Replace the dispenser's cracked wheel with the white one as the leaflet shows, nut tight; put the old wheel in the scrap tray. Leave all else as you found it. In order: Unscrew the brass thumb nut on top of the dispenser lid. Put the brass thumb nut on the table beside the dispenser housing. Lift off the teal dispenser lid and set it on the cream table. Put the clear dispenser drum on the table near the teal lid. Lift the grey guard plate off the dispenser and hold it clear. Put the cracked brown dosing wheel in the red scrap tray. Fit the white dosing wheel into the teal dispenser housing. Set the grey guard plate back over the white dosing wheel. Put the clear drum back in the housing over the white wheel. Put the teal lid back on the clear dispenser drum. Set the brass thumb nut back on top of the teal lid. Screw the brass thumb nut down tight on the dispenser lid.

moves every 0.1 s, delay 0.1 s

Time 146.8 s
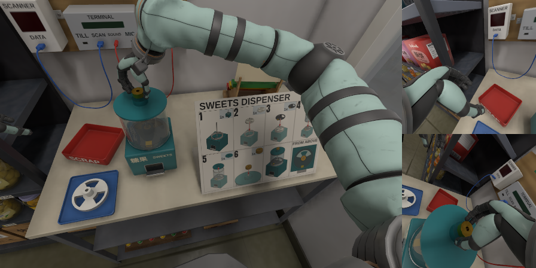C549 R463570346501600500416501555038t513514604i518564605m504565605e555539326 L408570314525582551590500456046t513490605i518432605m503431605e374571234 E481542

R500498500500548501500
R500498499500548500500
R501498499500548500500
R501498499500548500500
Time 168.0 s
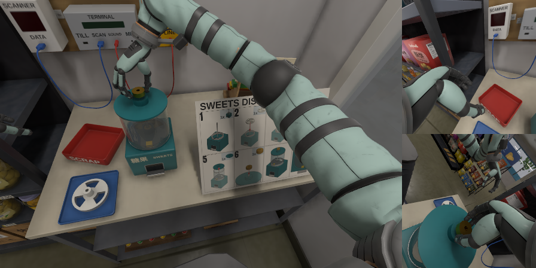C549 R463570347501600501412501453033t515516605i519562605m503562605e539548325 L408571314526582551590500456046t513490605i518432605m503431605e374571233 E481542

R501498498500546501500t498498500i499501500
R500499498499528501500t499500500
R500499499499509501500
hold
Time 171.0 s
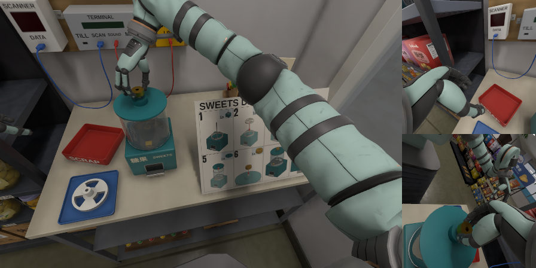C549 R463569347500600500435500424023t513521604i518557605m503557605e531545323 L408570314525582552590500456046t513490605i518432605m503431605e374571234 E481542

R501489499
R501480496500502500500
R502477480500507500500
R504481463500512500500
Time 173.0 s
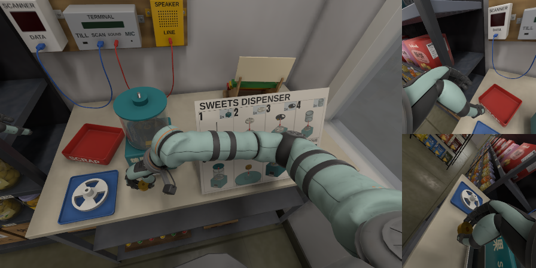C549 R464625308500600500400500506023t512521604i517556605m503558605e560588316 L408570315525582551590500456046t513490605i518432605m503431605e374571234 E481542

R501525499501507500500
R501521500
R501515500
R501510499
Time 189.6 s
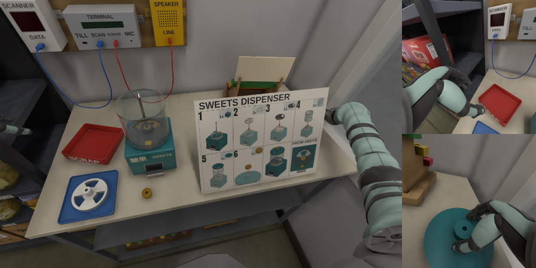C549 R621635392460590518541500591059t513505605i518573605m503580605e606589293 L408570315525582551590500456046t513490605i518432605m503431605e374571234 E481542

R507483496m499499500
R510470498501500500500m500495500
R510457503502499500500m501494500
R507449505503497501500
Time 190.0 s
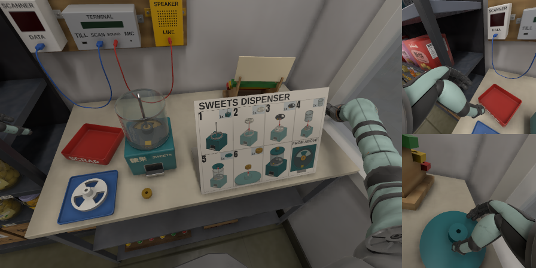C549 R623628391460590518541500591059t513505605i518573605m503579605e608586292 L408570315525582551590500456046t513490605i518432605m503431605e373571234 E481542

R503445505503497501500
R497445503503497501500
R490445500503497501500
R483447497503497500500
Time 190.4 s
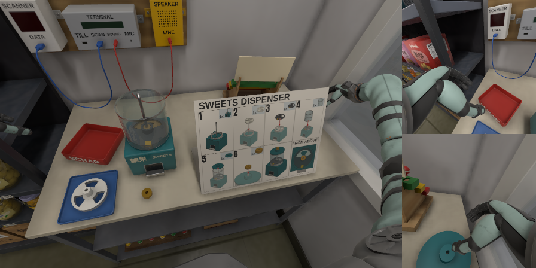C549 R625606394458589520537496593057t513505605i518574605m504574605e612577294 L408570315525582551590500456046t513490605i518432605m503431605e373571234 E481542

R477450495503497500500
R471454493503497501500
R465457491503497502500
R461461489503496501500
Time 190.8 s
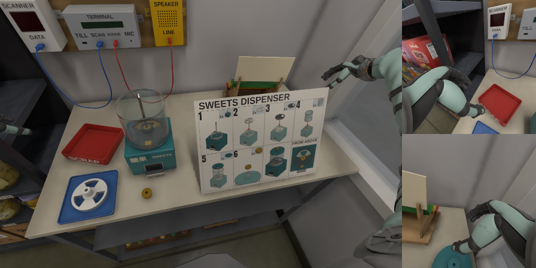C549 R615585392458588522534492594057t513505605i518574605m504574605e616572291 L408570315525582551590500456046t513490605i518432605m503431605e373571234 E481542

R459466488503496501500
R456470487503497501500
R454472485502497501500
R453475484502496502500
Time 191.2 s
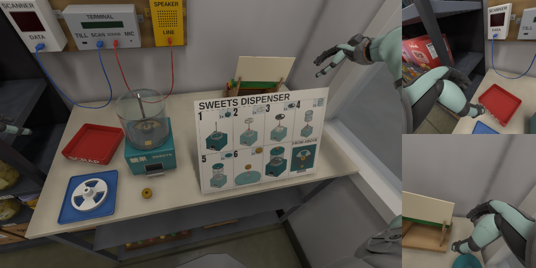C549 R597570388456587524529488595057t513505605i518574605m504574605e619568289 L408570315525582551590500456046t513490605i518432605m503431605e373571234 E481542

R451478483503496502500e499496503
R450481483503496501500
R451483483503497501500
R450485482503497502500
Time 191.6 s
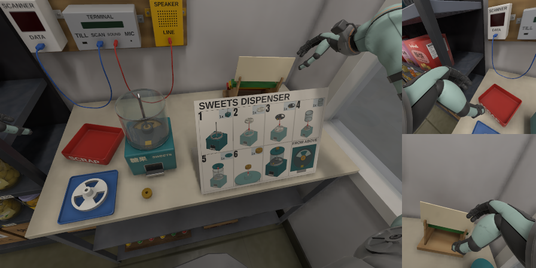C549 R576561381454585525525485596057t513505605i518574605m504574605e619564289 L408570315525582551590500456046t513490605i518432605m503431605e374571234 E481542

R449487481503496502500e493493512
R449489481503496501500e491495514
R449491481503496501500e488495517
R449492480503496502500e485496519
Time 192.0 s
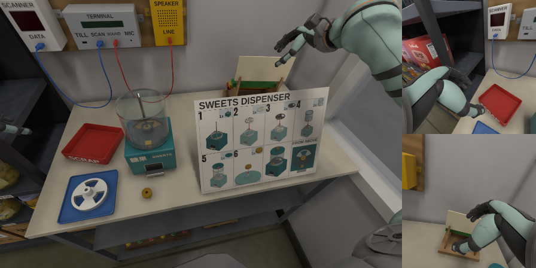C549 R554556374452583527521481596057t513505605i518574605m504574605e617560293 L408570315525582551590500456046t513490605i518432605m503431605e374571234 E481542

R449494480502497502500e482499522
R449495480502497501500e478500525
R449497479503496501500e474502526 L500499499
R450499479503496501500e471504526
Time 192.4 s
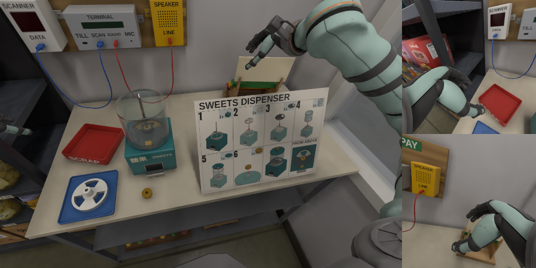C549 R532554366450582528517477596057t513505605i518574605m504574605e610559303 L408570315525582551590500456046t513490605i518432605m503431605e374571234 E481542

R450500478503496501500e467505526
R450501478503497501500e462506526
R451503477502497501500
R452506477502496501500
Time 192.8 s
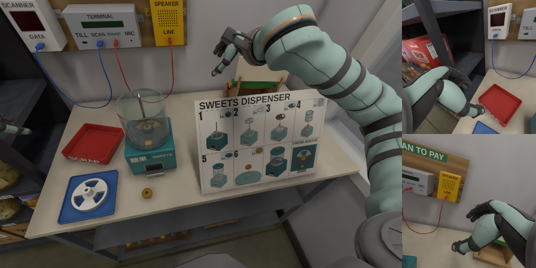C549 R510554357448580530513473595057t513505605i518574605m504574605e596560314 L408570315525582551590500456046t513490605i518432605m503431605e374571234 E481542

R452508476503496501500
R453510476503497501500
R455513475503497501500
R458515475502497501500
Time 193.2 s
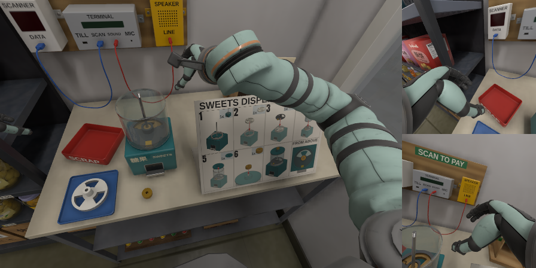C549 R488558347446578531509469595057t513505605i518574605m504574605e577563322 L408570315525582551590500456046t513490605i518432605m503431605e374571234 E481542

R462517476502497501500
R469518478502497501500
R476518480502497501500
R482517483
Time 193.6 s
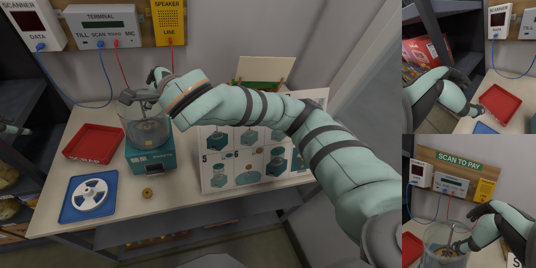C549 R471566337444577531505466594057t513505605i518574605m504574605e560570324 L408570315525582551590500456046t513490605i518432605m503431605e374571234 E481542

R488516486501499500500
R493510491501499500500
R498503496
hold
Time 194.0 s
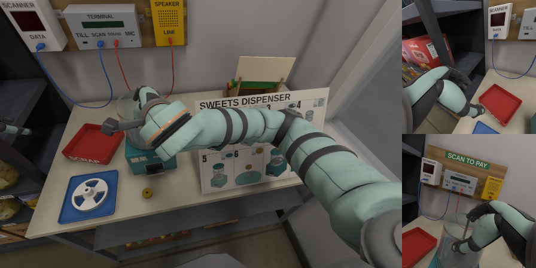C549 R464573331443576531503464593057t513505605i518574605m504574605e553575322 L408570315525582551590500456046t513490605i518432605m503431605e374571234 E481542

R502499499
Ri500499500
R501506499t500504500i500495500m500495500
R501517499e507505498
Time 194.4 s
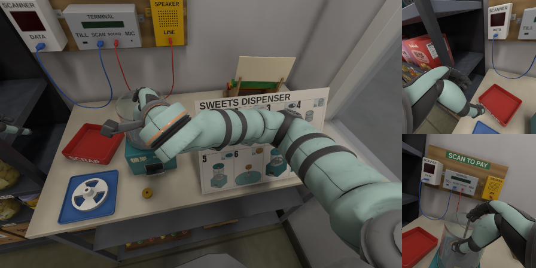C549 R464574331443576531503464593056t513505605i518573605m504574605e553576322 L408570315525582551590500456046t513490605i518432605m503431605e374571234 E481542

R501523499t500504500i500495500m500495500e509507498
R502522499t500504500i500495500m500495500
R502519499t500504500i500495500m500495500
R501515499t500504500i500495500
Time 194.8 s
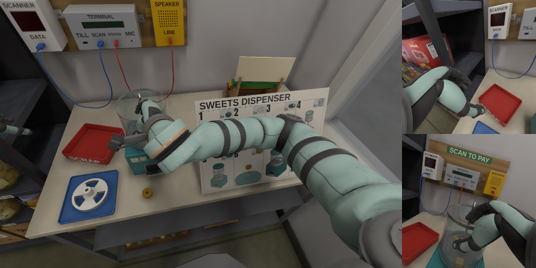C549 R464583331443576531503464593047t513509605i518568605m504569605e556579321 L408570315525582551590500456046t513490605i518432605m503431605e374571234 E481542

R501509499t500504500i500495500m500496500
Rt500504500i500495500m500496500
Rt500504500i500495500m500496500
Rt500504500i500495500m500496500
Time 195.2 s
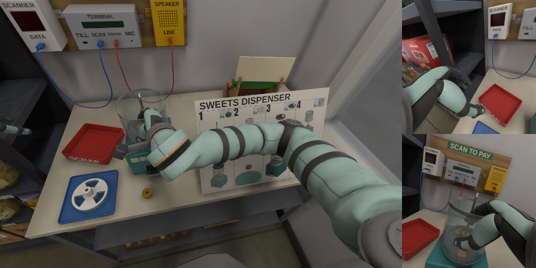C549 R464588331443576531503464593037t513513605i518562605m504564605e557581320 L408570315525582551590500456046t513490605i518432605m503431605e374571234 E481542

Rt500505500i500495500m500496500
Rt500505500i500495500m500496500
Rt500505500i500495500m500496500
Rt500505500i500495500m500496500
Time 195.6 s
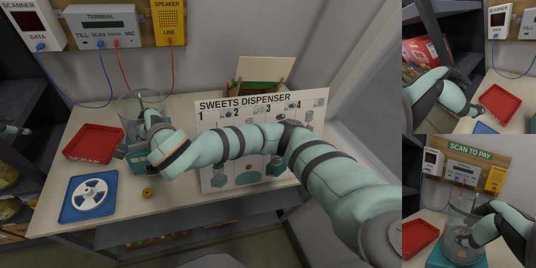C549 R464588331443576531503464593027t513518605i518556605m504559605e557581320 L408570315525582551590500456046t513490605i518432605m503431605e374571234 E481542

Rt500505500i500495500m500496500
Rt500505500i500495500m500496500
Rt500505500i500495500m500496501
Rt500505500i500494500m500496501
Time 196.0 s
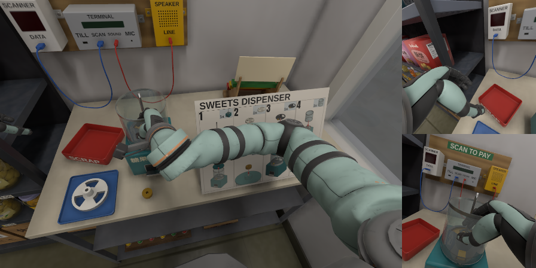C549 R464588331443576531503464593016t513524605i518550605m504554605e557581320 L408570315525582551590500456046t513490605i518432605m503431605e374571234 E481542

Rt500505500i500494500m500495500
Rt500505500i500499500m500494500
Rt499506500m500494500
Rt499501499m500495499
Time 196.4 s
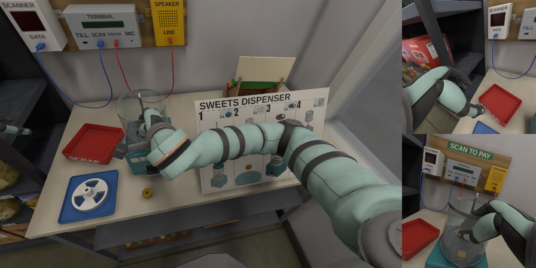C549 R464587331443576531503464593007t513528605i518546606m504549606e557581320 L408570315525582551590500456046t513490605i518432605m503431605e374571234 E481542

Rt500503499i500497499m500498499
Rt502517493i499487495m500496497
Rt504531485i498478490m500492496
Rt504534481i498478488m500491495
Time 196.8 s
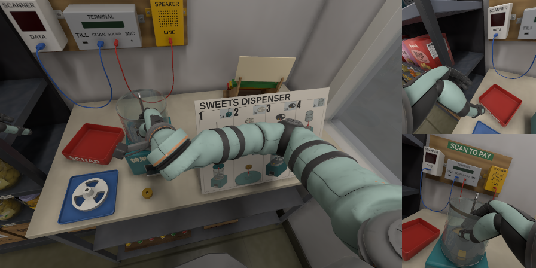C549 R464588331443576531503464593002t513530605i518544605m504545605e557581320 L408570315525582551590500456046t513490605i518432605m503431605e374571234 E481542

Rt503529485i498481490m500495497
Rm500496498
Rt504531483i498479488m501495497
Rt504534480i497477486m501493496
R501496500t505535478i497476485
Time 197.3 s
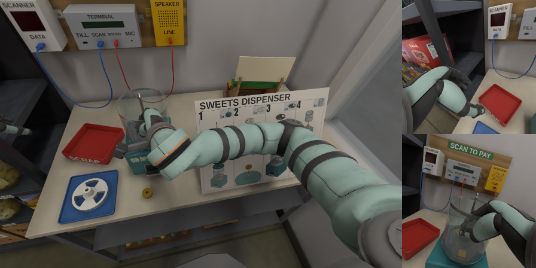C549 R464588331443576531503464593000t514532604i518543605m503542604e557581320 L408570315525582551590500456046t513490605i518432605m503431605e374571234 E481542

R501488500
R502478499t504535478e496490504
R502466499e493485506
R501457499e490482507
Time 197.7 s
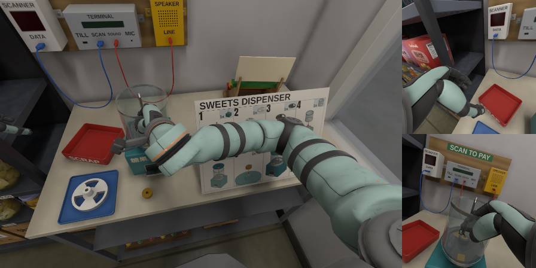C549 R464583331443576530503465593000t514533604i518543605m505542603e556579320 L408570315525582551590500456046t513490605i518432605m503431605e374571234 E481542

R501452498e487479507
R501450498e487477508
R501451498e487475507
R501452499e488473506
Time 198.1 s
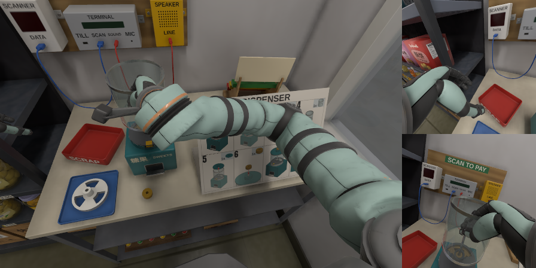C549 R464564331443576530503465593000t514533604i518543605m505542604e550570324 L408570315525582551590500456046t513490605i518432605m503431605e374571234 E481542

R502454499e490472505
R502462498e493476504
R502478499
R502492499
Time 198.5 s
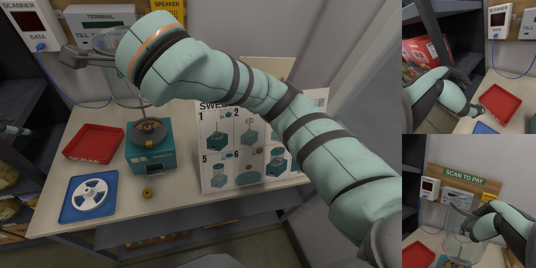C549 R464545331443576530503465593000t514533604i518543605m505542604e545558326 L408570315525582551590500456046t513490605i518432605m503431605e374571234 E481542

hold
R501498499501500501500
hold
Ri497475484m499494497
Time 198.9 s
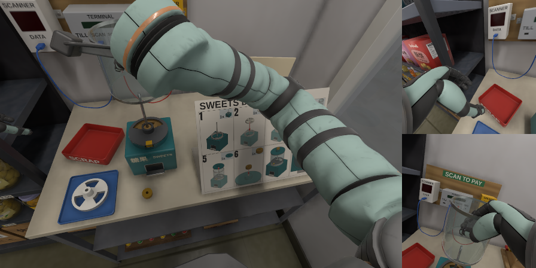C549 R464543331442576531503464593000t514533604i518543605m505542604e545557326 L408570315525582551590500456046t513490605i518432605m503431605e374571234 E481542

R505497500
R515491508501502500500
R527484517500503500500
R537481523500504500500
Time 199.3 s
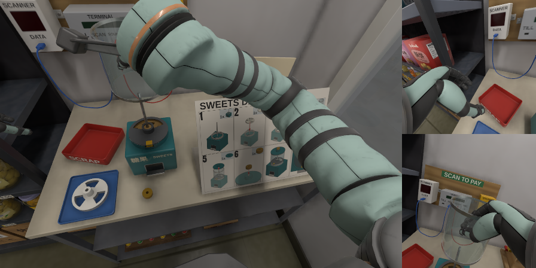C549 R467542333443576532504464593000t514533604i518543605m503542604e548557326 L408570315525582552590500456046t513490605i518432605m503431605e374571234 E481542

R543481524501505500500
R547486522501505500500
R549490520500506500500e539507496
R551494518500506500500e538507492
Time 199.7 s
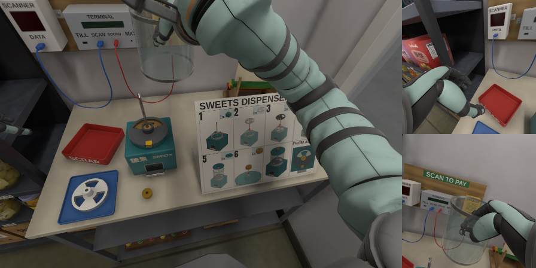C549 R484535343445576535510464593000t514533604i518543605m503542604e563555326 L408570314525582551590500456046t513490605i518432605m503431605e374571234 E481542

R551496516500506499500e540509490
R551498515500506499500e539509487
R552499514501506500500e536513485
R552499514501506500500e534514483
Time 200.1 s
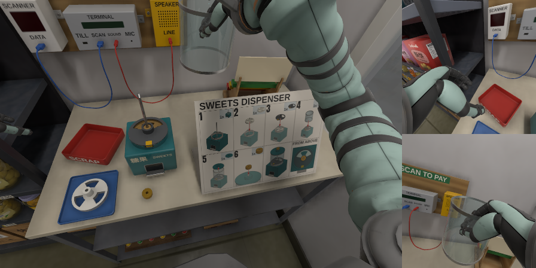C549 R507534351448576539518465592000t514533604i518543605m503542604e581558322 L408570315525582551590500456046t513490605i518432605m503431605e374571234 E481542

R552500515500506500500e531514482
R551499515500506500500e527514481
R551500514500506499500e523515482
R551499514500506499500e519516483
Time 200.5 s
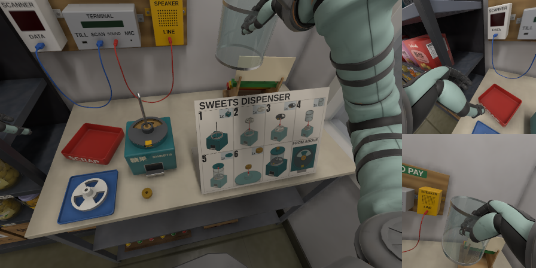C549 R529534358451576543525465590000t514533604i518543605m503542604e595564313 L408570314525582551590500456046t513490605i518432605m503431605e374571234 E481542

R552500515500506500500t503534479i497474484e515517484
R552500515500506500500e511516486
R551500514500506499500e508514488
R551500514500506499500e506512490
